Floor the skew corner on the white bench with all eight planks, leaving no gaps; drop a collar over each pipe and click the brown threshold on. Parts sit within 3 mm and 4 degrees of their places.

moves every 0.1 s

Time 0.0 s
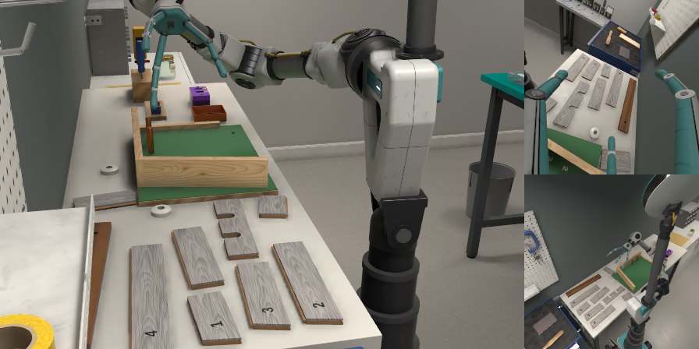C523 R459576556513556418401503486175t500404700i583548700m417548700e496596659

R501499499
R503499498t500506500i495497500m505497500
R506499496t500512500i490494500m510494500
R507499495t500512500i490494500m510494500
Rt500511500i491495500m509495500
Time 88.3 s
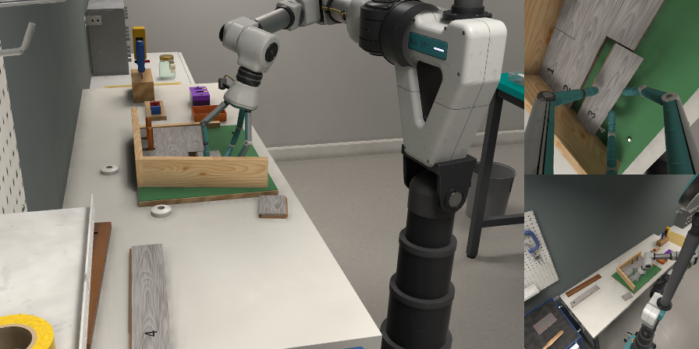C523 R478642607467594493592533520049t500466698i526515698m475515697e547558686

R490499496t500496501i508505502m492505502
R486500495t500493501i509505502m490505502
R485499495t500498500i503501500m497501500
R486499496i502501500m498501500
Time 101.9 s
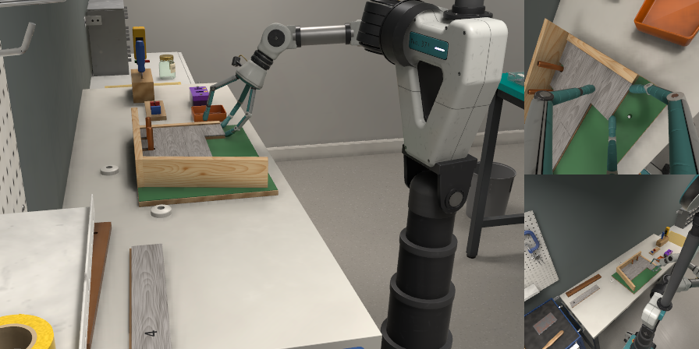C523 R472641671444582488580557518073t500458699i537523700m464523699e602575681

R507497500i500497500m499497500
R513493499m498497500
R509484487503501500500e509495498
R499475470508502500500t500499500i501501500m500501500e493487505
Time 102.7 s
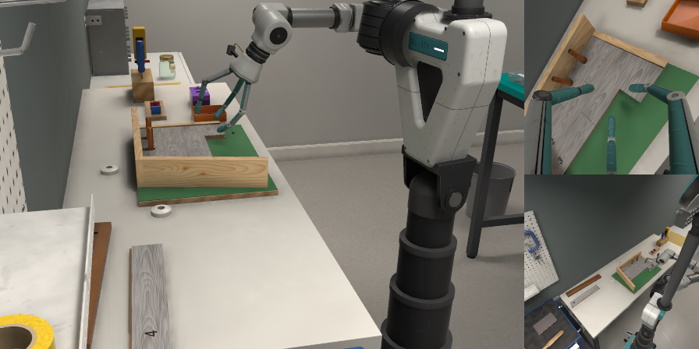C523 R468629649444582508581553524075t500456699i538522700m462521699e591568685

R471474428516506501500t500499500
R472475427516506501500i502501500m498501500
R474477426514505501500t500499500m499501500
R475480425512504502500t500498500m499501500
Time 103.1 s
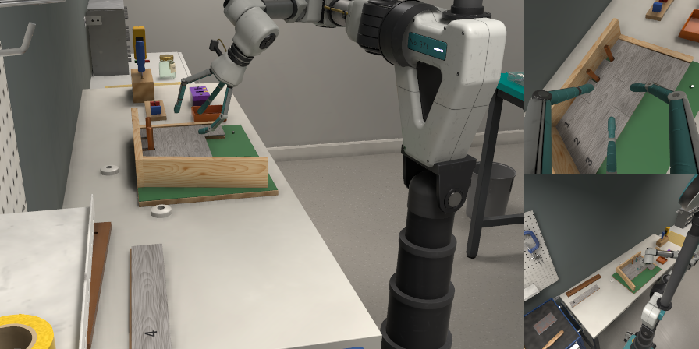C523 R459622629444579524582550528078t500455699i539523700m461522699e548561686

R477482425508503502500t500499500
R480485425505502503500t500499500i501500500m498501500
R483489425501500503500t500499500e420482445
R486493425497498504500t500498500i502501500
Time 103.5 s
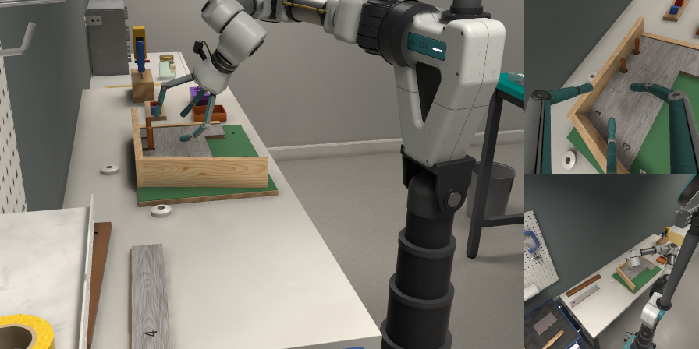C523 R450616601442575531581551529081t500453699i540523700m459523699e510554668

R489495425493497504500
R492498425490496505500t500498500i502501500m499501500
R494499425489496504500t500499500
R496499425488495504500t500498500i501501500m498501500e468498455
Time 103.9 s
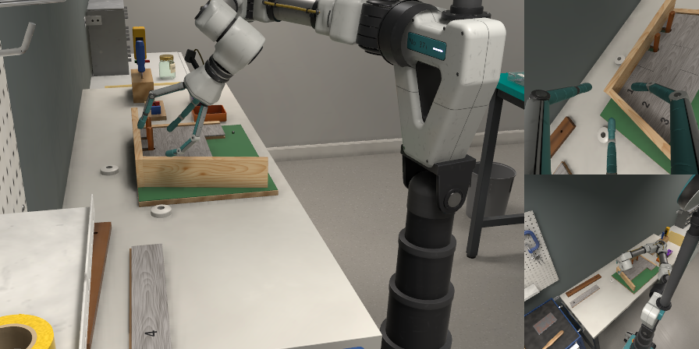C523 R446616575437575521577558527084t500451699i542524699m459524699e492551650

R498499425488495503500t500499500i501501500
R500500425488496502500t500499500i502501500m498501500
R503503425490496499500t500499500
R505507425491497496500
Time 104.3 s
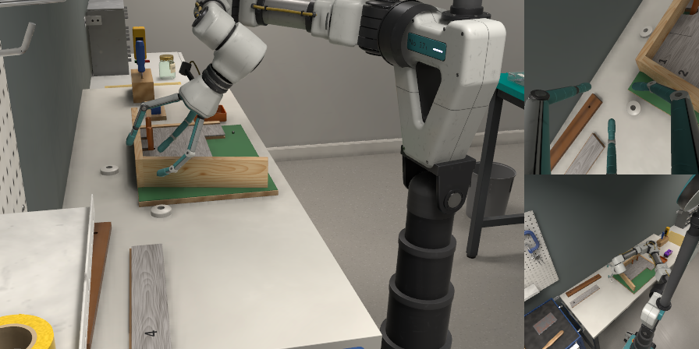C523 R446617548436576508576562523088t500450699i544525699m457525699e482551632

R507511425493497493500t500499500e480507444
R509514426494498490500e483509443
R511517427495499488500e486511443
R512520428496499485500t500499500m499501500e489515445
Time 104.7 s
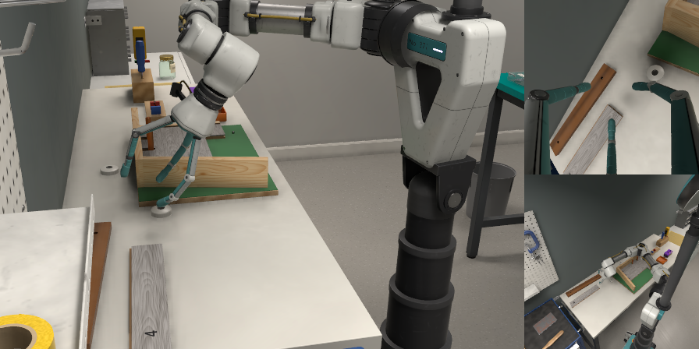C523 R449623522445584502582553520088t500449699i544525699m457525699e475554610

R512522429497499484500i501501500
R512524430497499482500
R512525430498500482500
R513525431498500482500
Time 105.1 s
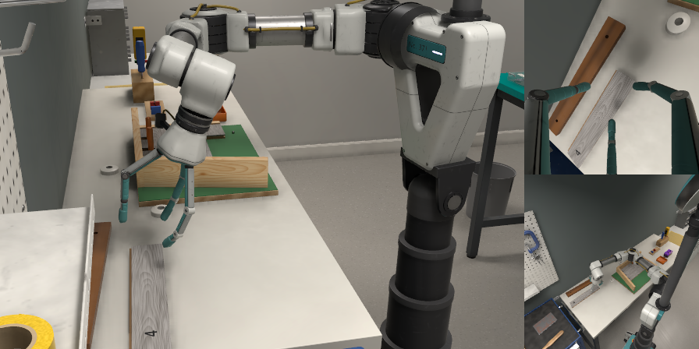C523 R454632498465594500592535519090t500449699i544526699m456526699e473560589

R513525435498499483500
R512522442498499484500
R509517455498499488500
R507512468498500492500
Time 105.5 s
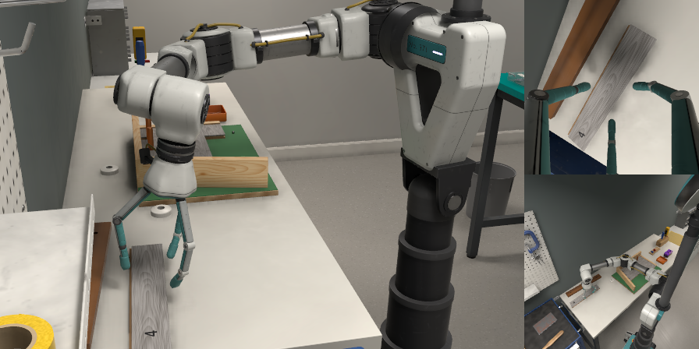C523 R458640478482598498597518519090t500449699i544526699m456526699e476567570

R504506482499500496500
hold
hold
hold
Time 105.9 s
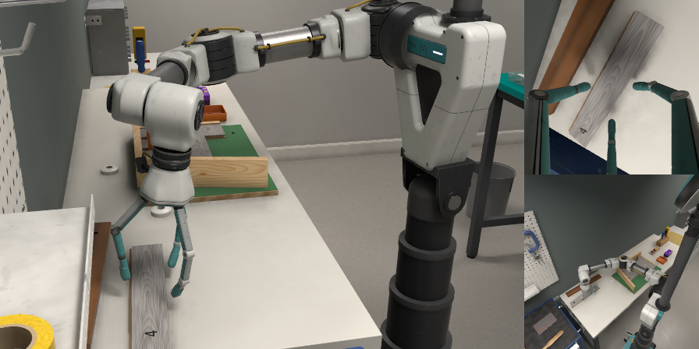C523 R459641475485599498597515519090t500449699i544526699m456526699e477569566

hold
hold
R500507499499500500500
R500515499
R500520500
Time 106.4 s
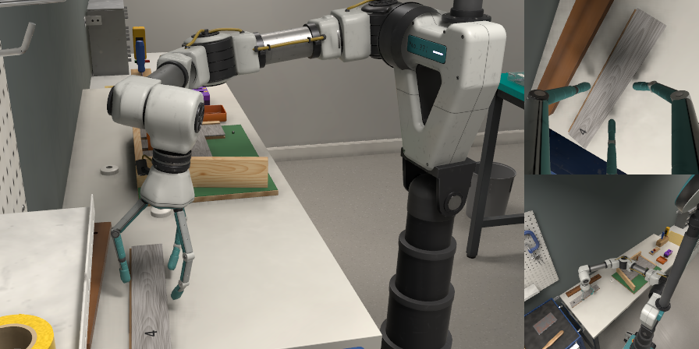C523 R459643475485599497597515519090t500449699i544526699m456526699e477570566

R500517500
R501511500
hold
hold
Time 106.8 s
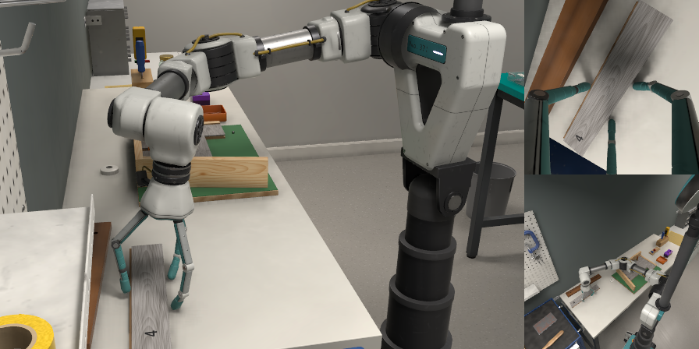C523 R459647475485599497597515519090t500449699i544525699m456526699e477572566

Rt500503500i497499500m502498500
Rt500509500i492496500m507496500
Rt500512500i489494500m511494500
Rt500512500i489494500m511494500
